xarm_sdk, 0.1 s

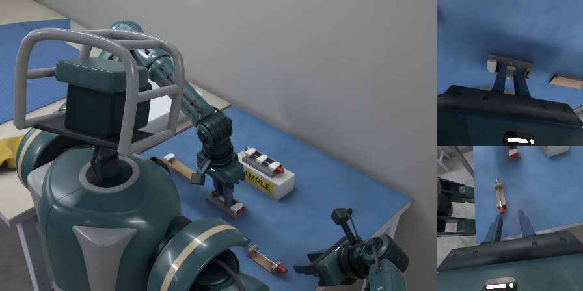R 322 -231 58, 2 74 -67, 100 -1 1, 34. L 363 48 41, 17 0 -98, 0 100 0, 17. Base. Camera -354 -643 903, 57 57 -58, 71 -70 2
right.set_servo_cartesian([322.1, -231.2, 58.3, 179.2, -48.0, 89.9])
right.set_gripper_position(264)
left.set_servo_cartesian([363.3, 48.5, 41.1, -180.0, 10.0, 179.8])
left.set_gripper_position(134)
base.move(0.0, 0.0, 0.0)

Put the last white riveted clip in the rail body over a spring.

right.set_servo_cartesian([322.1, -231.1, 58.1, 179.2, -47.9, 89.9])
left.set_servo_cartesian([362.9, 49.5, 39.1, -179.9, 10.0, 179.9])
left.set_gripper_position(4)
